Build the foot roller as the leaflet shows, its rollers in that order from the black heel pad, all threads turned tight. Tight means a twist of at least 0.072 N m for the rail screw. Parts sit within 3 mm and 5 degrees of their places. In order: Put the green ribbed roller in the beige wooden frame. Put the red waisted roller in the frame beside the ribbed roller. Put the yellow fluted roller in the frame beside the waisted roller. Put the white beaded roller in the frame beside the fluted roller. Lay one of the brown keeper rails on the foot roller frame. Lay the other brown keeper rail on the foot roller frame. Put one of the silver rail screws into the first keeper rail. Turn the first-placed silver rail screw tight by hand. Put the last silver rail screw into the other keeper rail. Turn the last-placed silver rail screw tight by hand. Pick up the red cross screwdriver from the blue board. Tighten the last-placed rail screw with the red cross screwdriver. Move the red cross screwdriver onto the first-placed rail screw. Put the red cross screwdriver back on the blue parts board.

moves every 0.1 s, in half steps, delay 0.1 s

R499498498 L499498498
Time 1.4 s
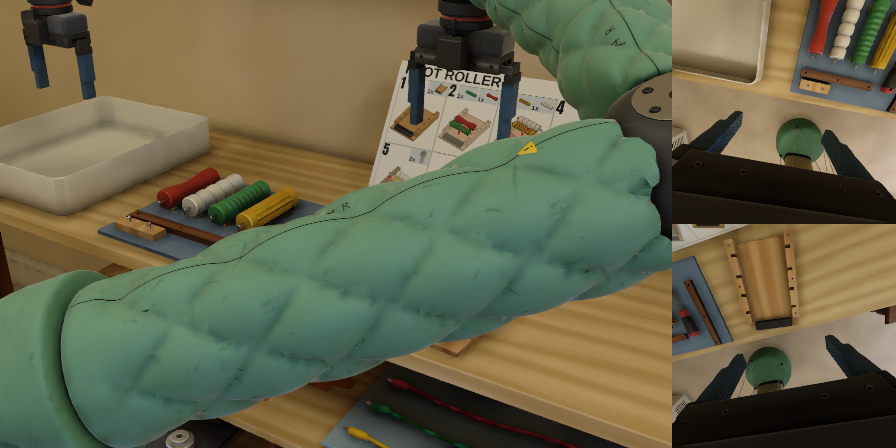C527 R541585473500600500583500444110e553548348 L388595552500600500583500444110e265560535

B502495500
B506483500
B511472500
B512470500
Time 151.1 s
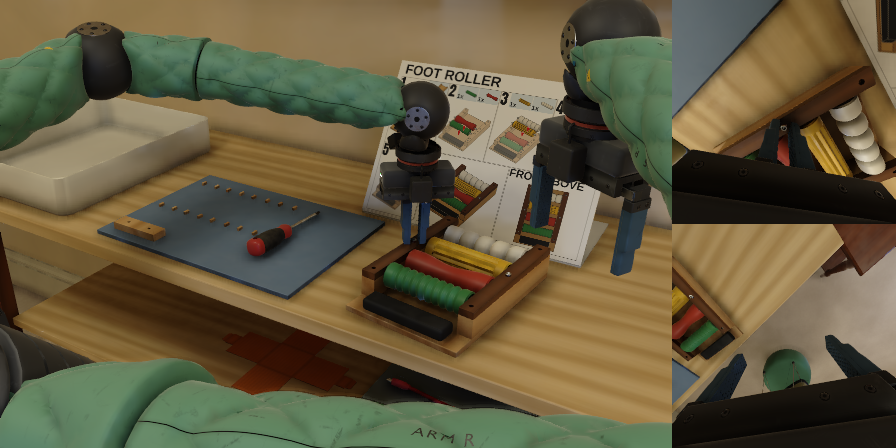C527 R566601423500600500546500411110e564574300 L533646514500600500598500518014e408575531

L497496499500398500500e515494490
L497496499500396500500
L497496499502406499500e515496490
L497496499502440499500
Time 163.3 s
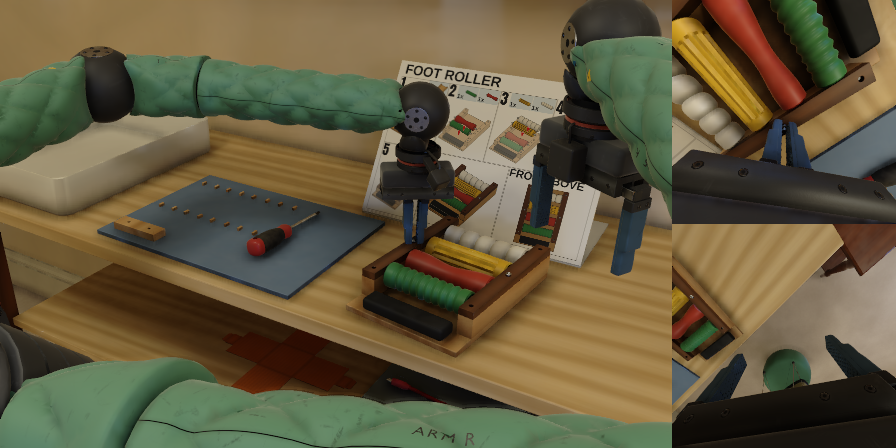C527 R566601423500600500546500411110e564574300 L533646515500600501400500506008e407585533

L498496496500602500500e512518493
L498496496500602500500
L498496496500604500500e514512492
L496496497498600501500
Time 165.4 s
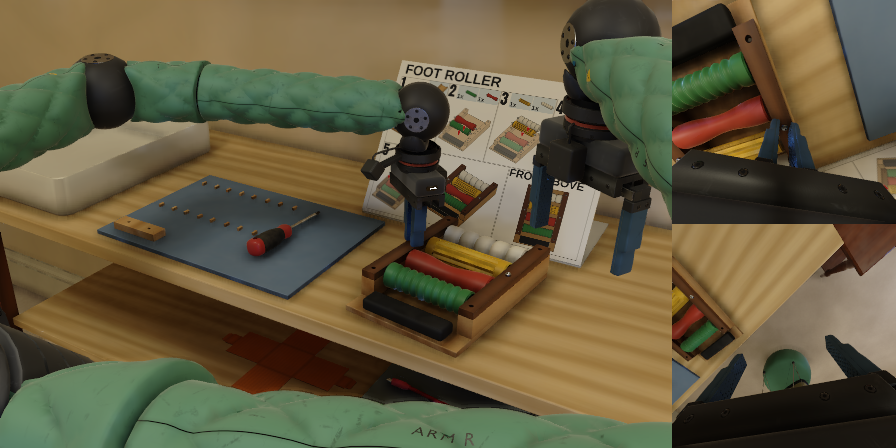C527 R566601423500600500546500411110e564574300 L533646514500600500470500595014e407588533

L497498499500396500500e516506491
L497498499500394500500e516500491
L497496499500396500500
L497496499499396498500e514500492
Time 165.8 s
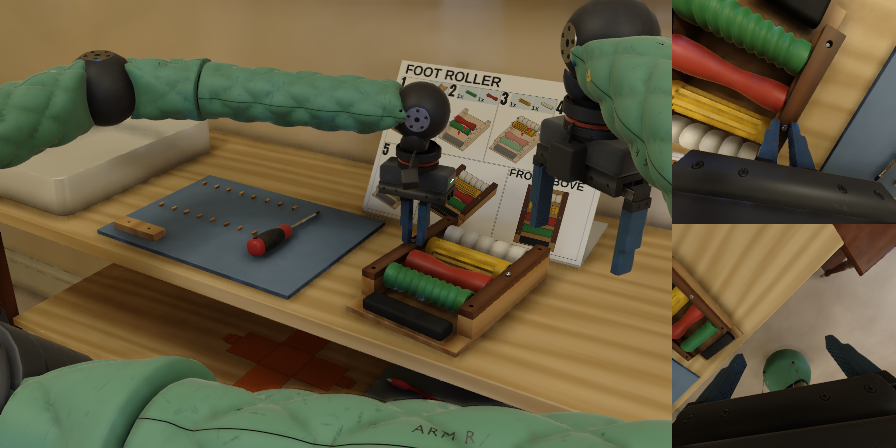C527 R566601423500600500546500411110e564573300 L533646514500600500407500536014e408586533

L497498499499396498500
L497496499500396500500e516502491
L497496499500396500500
L497496499500398500500e511496492
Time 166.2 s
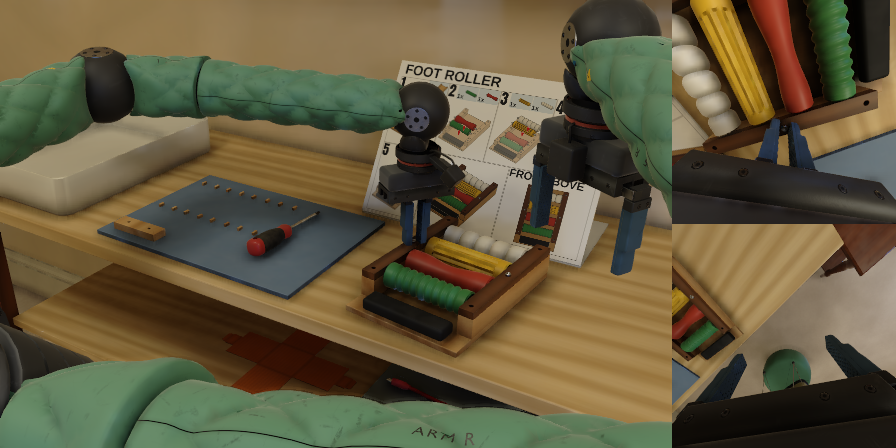C527 R566601423500600500546500411110e564574300 L533646514500600500405500468014e407585532

L497496499500396500500
L497494499500396500500
L497498499500394500500e516502491
L497498499500402500500
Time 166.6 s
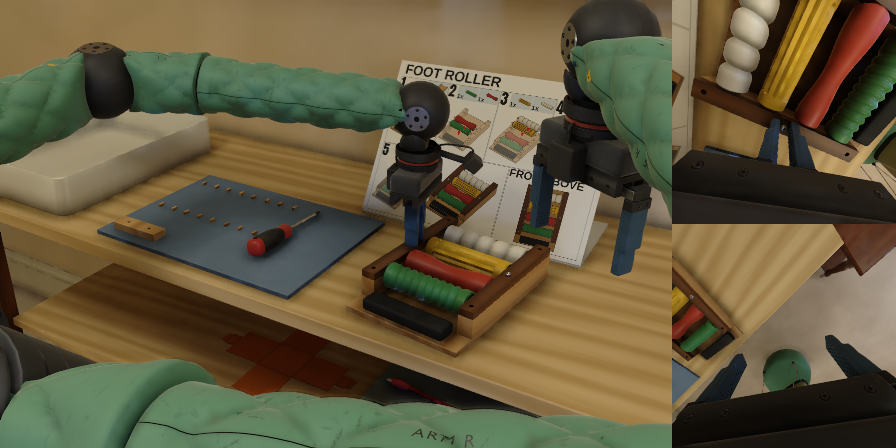C527 R566601423500600500546500411110e564574300 L533646514500600500455500410014e408583532

L497496499500442500500
L497496499500480500500
hold
hold
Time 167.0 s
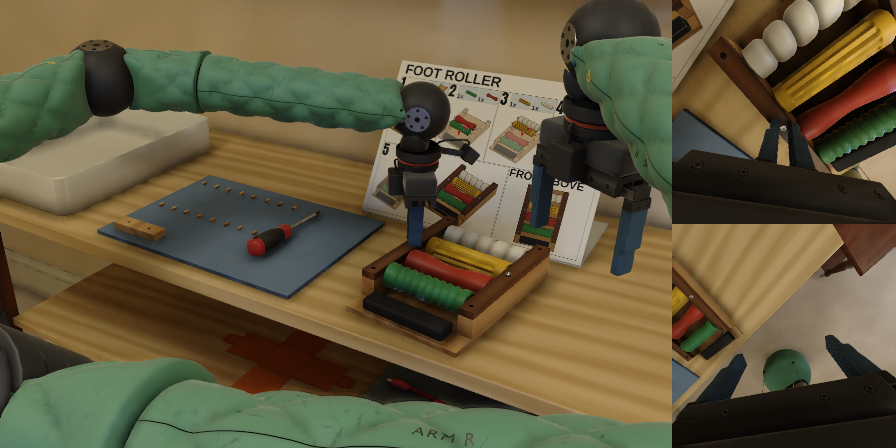C527 R566601423500600500546500411110e564574300 L533646514500600500501500400014e408582532

L497496499499500498486
hold
hold
hold
hold
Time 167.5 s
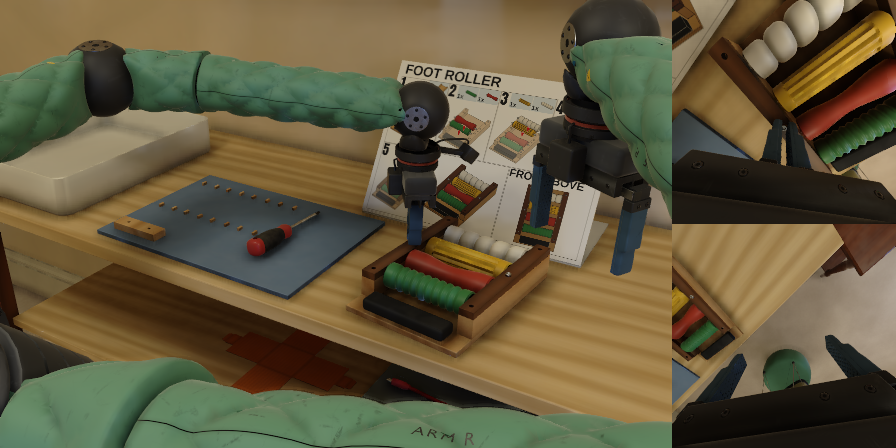C527 R566601423500600500546500411110e564574300 L533646514500600500501500400008e407582532

hold
L497498499500508500500e516502491
L497498499500544500500e514506492
L497498499500584500500
L497498499500600500500e511520494
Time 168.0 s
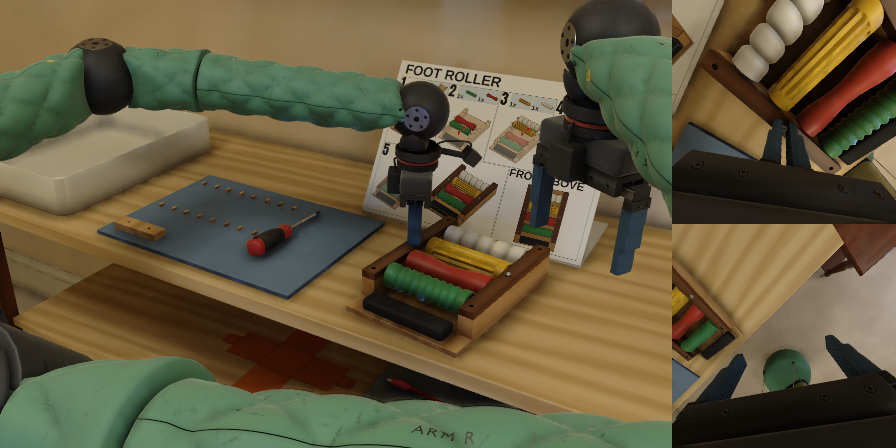C527 R566601423500600500546500411110e564574300 L533646514500600500478500402007e408582532

L497498499500604500500
L497498499500602500500e511518494
L497498499502602499500
L498498501502604499500e511514494
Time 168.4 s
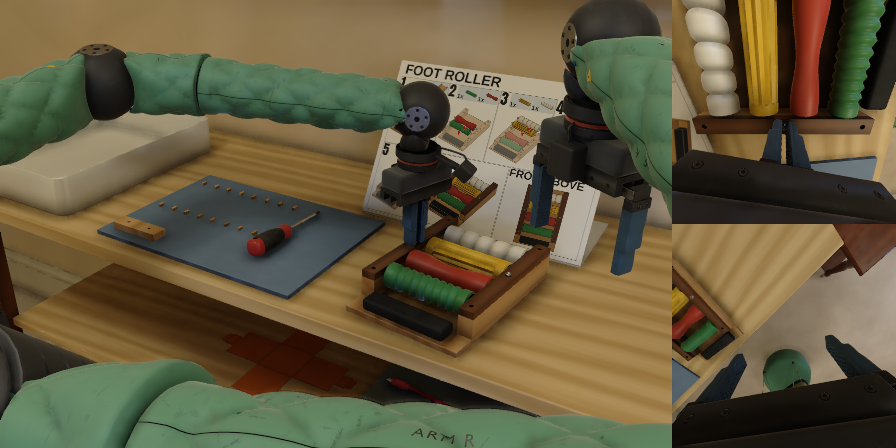C527 R566601423500600500546500411110e564574300 L533646514500600500415500447007e408584532

L498498501500604500500
L498498501500604500500
L498496501500604500500e511518494
L498496501499602498500e511508494
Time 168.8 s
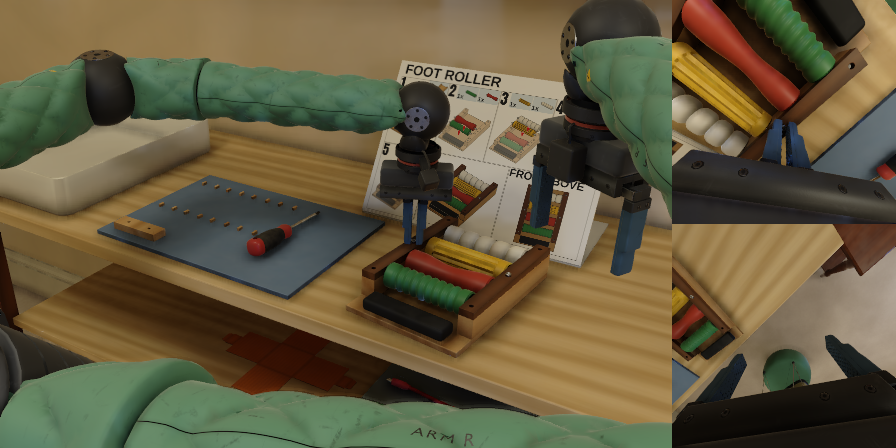C527 R566601423500600500546500411110e564574300 L533646514500600500403500523007e408586532

L498496501499604498500
L498496501502604499500
L500496500502604499500e514512492
L500496500499606498500
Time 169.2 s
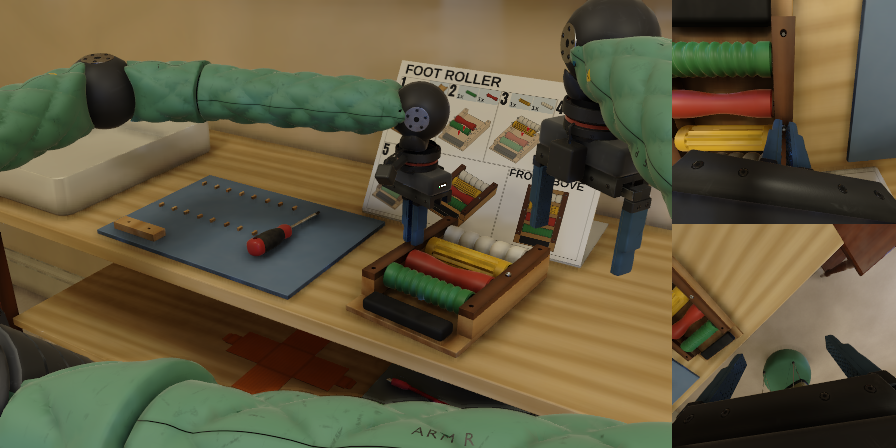C527 R566601423500600500546500411110e564574300 L533646514499600500449500586007e408588533

L500496500499596498500e512510493
L497496499500560500500
hold
hold
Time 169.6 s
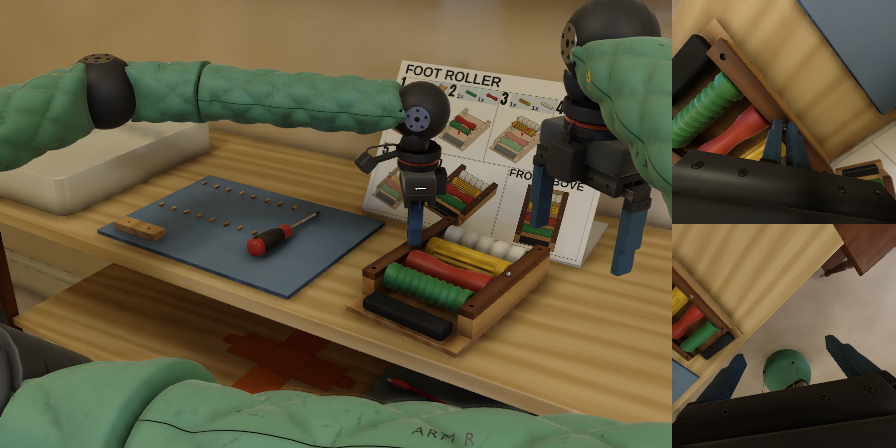C527 R566601423500600500546500411110e564574300 L533646514500600500502500600008e408588533

hold
hold
L497496499500500500513
hold
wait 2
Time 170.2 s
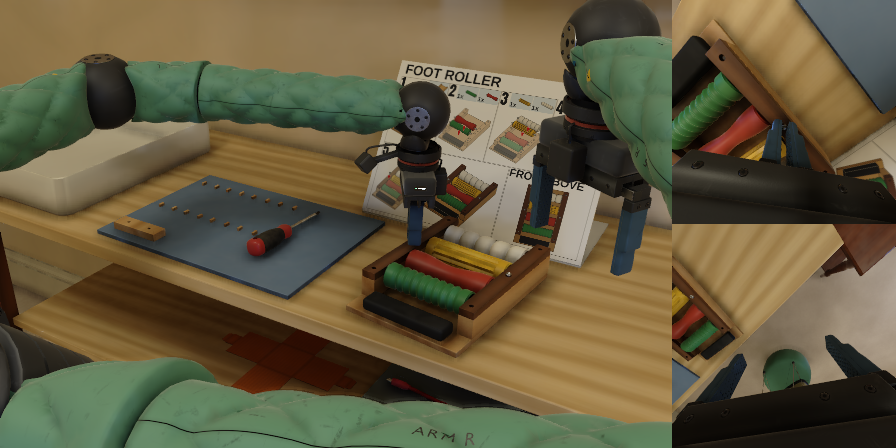C527 R566601423500600500546500411110e564574300 L533646514500600500502500600018e408588533

hold
L497498499
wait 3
L496466500
L490440503500496500500
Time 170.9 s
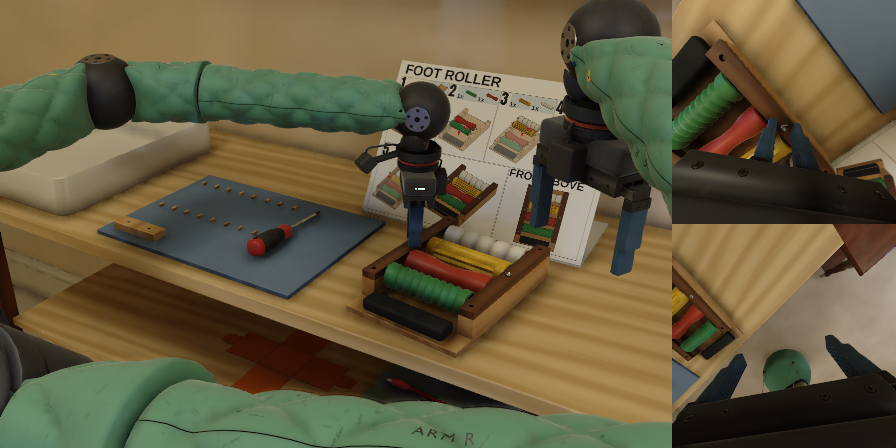C527 R566601423500600500546500411110e564574300 L533646514500600500502500600020e408588533

L468450513499484498500
L444478523499472498500e458494523
L431494532500466500500
L430500531500464500500
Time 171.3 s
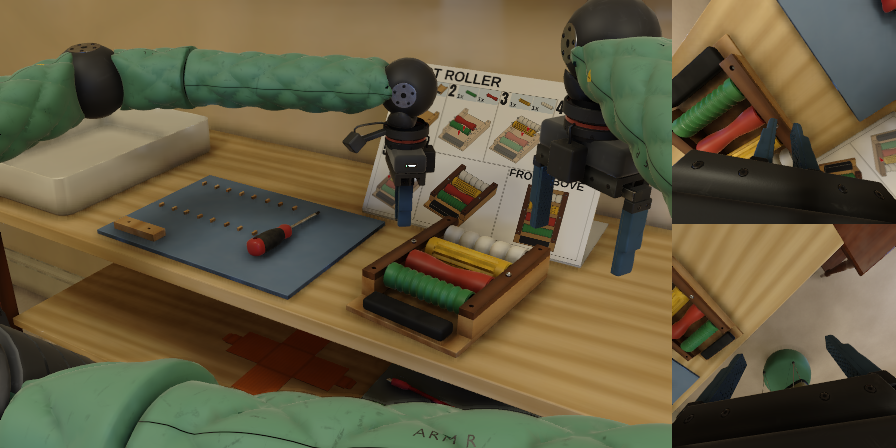C527 R566601423500600500546500411110e564574300 L527638517500600500490500600020e401584536

L431504528500464500500
L433502527500466500500e452504521
L434502529500466500500e451504519
L434502529500466500500e449506518
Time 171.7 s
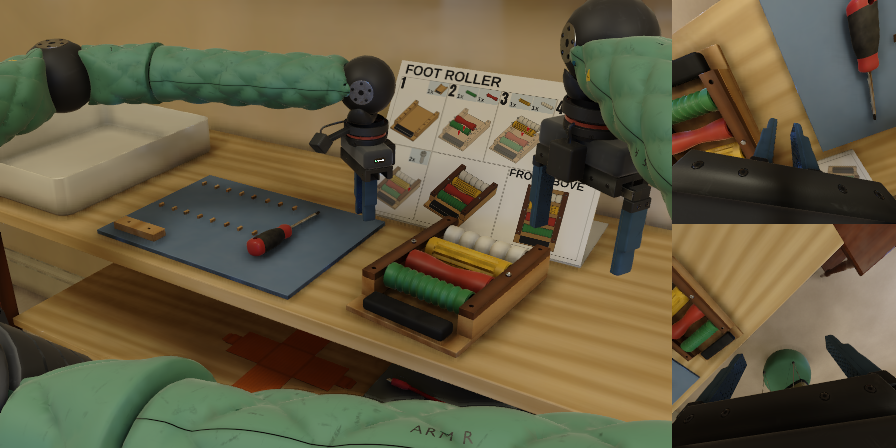C527 R566601423500600500546500411110e564574300 L512639524500600500464500593020e386583543

L432504530498466501500e446508518
L432502530498466501500
L432504530501464502500
L432502530501464502500
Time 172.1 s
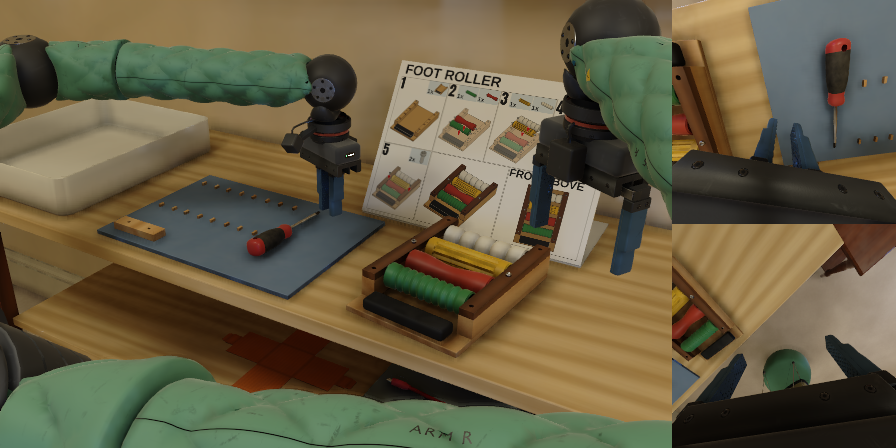C527 R566601423500600500546500411110e564574300 L498640530501600500441501581020e372584547

L432502530500466500500e445506511
L435502528500468500500e450502509
L448500521500474500500e464504505
L461500516500480500500e477506503
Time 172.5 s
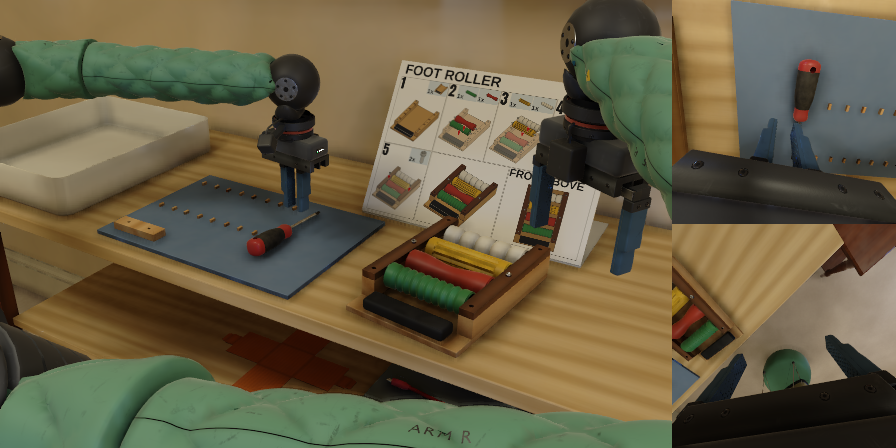C527 R566601423500600500546500411110e564574300 L483641537500600500422500562020e357584550

L479498507
L492498502
hold
hold
L497496499500500500523
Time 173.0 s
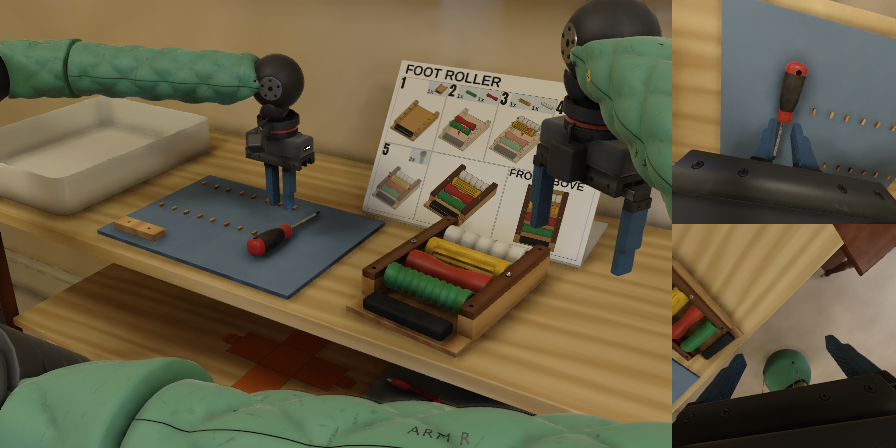C527 R566601423500600500546500411110e564574300 L478641539500600500416500555020e352584551

hold
hold
hold
hold
hold
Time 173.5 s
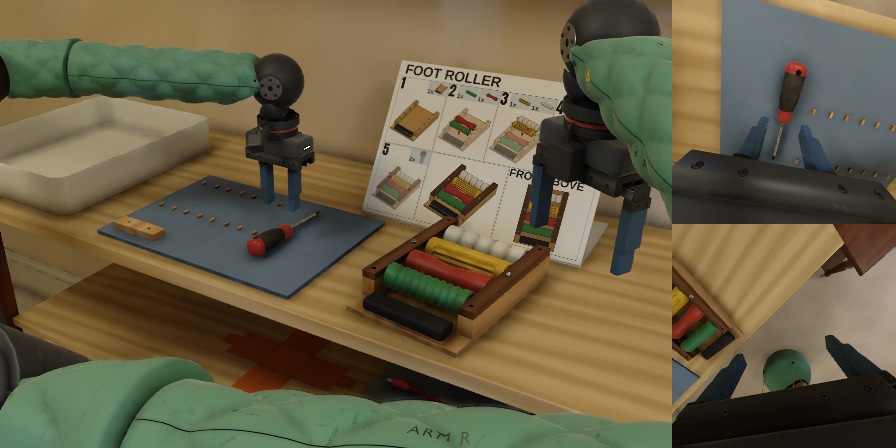C527 R566601423500600500546500411110e564574300 L478641539500600500416500555043e352584550

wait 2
L497502499
L494520501
L492540502
L495552503
L497554499
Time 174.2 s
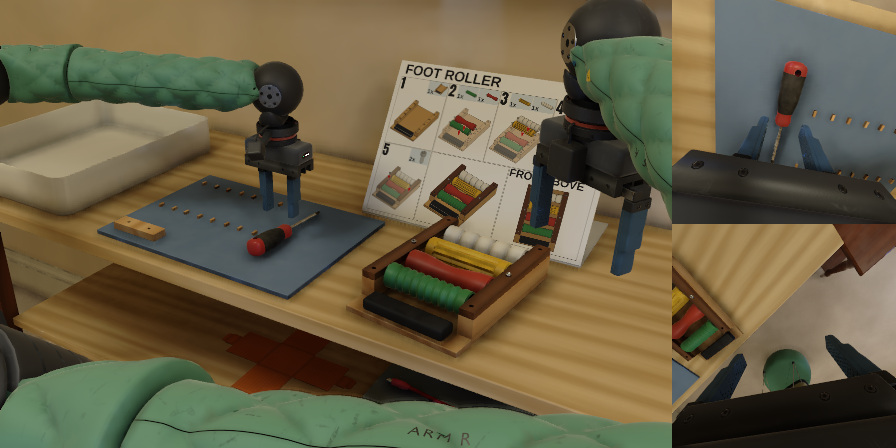C527 R566601423500600500546500411110e564574300 L478646539500600500416500555043e352586551

L497542499e513522500
L497528499
L499510498499500498500
L497502499
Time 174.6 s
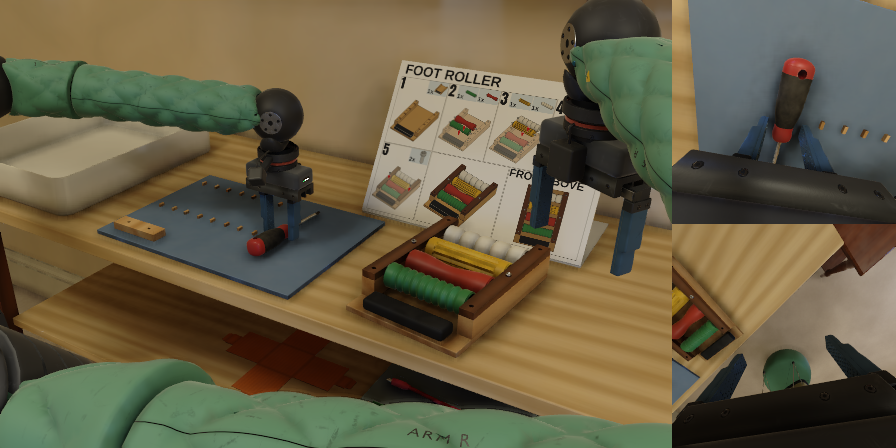C527 R566601423500600500546500411110e564574300 L478656540500600500416500555043e352591551

hold
hold
L497498499500500500460
L499498498500500500460
L499496498500500500460
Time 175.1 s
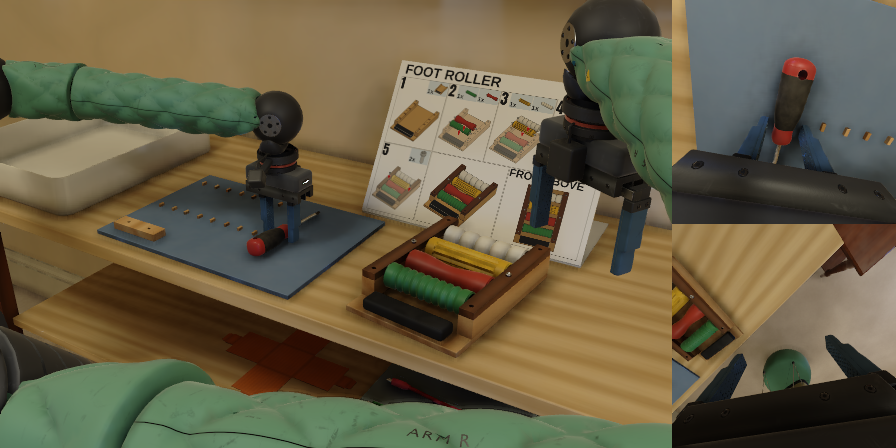C527 R566601423500600500546500411110e564574300 L478657540500600500416500555043e352591551

L497496499500500500462
hold
hold
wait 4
R497496499500500500460 L497462499
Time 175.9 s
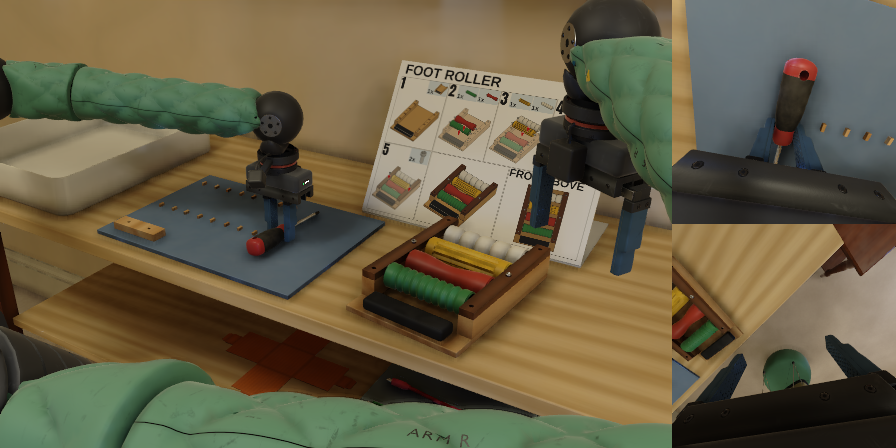C527 R566601423500600500546500411110e564574300 L478657539500600500416500555027e352591551

R497496499500500500460 L497426499500498500500
R496496497500500500460 L497408495496490500500e510464497
R496496497499500498473 L494414489490480503500e510470497
L493430488487472505500e514480497
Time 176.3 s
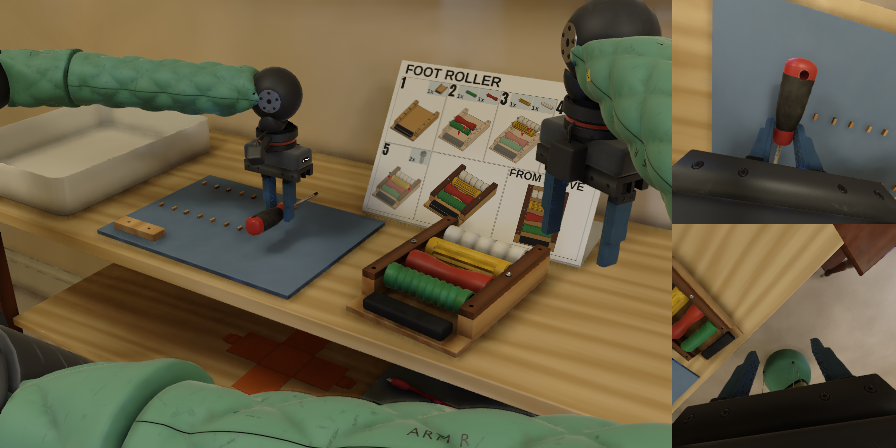C527 R566601423500600500546500411072e564574300 L478647539500600499416500554027e351586551

L493456488484466504500e512492498
L494470485484466504500
L492476486484466504500
L494480485484466504500
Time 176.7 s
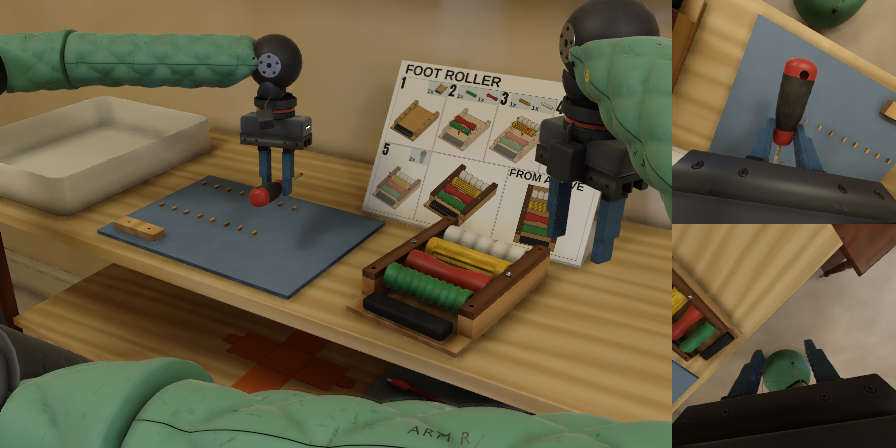C527 R566601423500600500546500411055e564574300 L477634536498599487405502530027e351582550

R493496504501502502500 L494480485483466502500
R477494524498506505500 L494482485484464500500
R456490549496510509500 L494482485484466500500e494504501
R440486571496514514500 L495482487484466500500
